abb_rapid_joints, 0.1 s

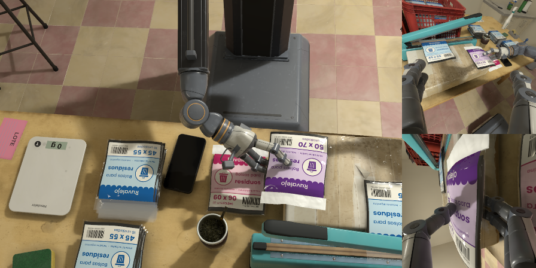R joints -5 70 186 75 -60 71, 693 92 879, 31 87 -39, 0 -41 -91, 34, tips 0 -28 146, 12 23 146, -12 22 147. L joints 53 94 32 65 -92 17, 498 399 1110, 72 -54 -43, -50 -84 21, 126, tips 0 75 145, 12 -74 147, -12 -74 147. Torso joints 676. Camera 1133 41 1900, -44 -13 -89, -12 99 -9
T_ROB_R: MoveAbsJ [-5.0,69.7,186.3,74.7,-60.3,70.7], vmax, fine, tool0;
T_ROB_R: g_MoveTo 33.6;
T_ROB_R: Set_thumb [0.0,-28.2,145.8];
T_ROB_R: Set_index [11.5,22.6,146.5];
T_ROB_R: Set_middle [-11.5,22.4,146.8];
T_ROB_L: MoveAbsJ [53.1,93.9,31.9,64.6,-91.7,17.1], vmax, fine, tool0;
T_ROB_L: g_MoveTo 126.1;
T_ROB_L: Set_thumb [0.0,75.2,145.4];
T_ROB_L: Set_index [11.5,-74.1,146.5];
T_ROB_L: Set_middle [-11.5,-74.1,146.5];
Set_torso [675.6];

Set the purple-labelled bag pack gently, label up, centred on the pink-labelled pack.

T_ROB_R: MoveAbsJ [-4.8,70.0,185.5,74.4,-60.5,71.0], vmax, fine, tool0;
T_ROB_R: g_MoveTo 25.7;
T_ROB_R: Set_thumb [0.0,-21.2,143.8];
T_ROB_R: Set_index [11.5,18.6,145.5];
T_ROB_R: Set_middle [-11.5,17.3,145.8];
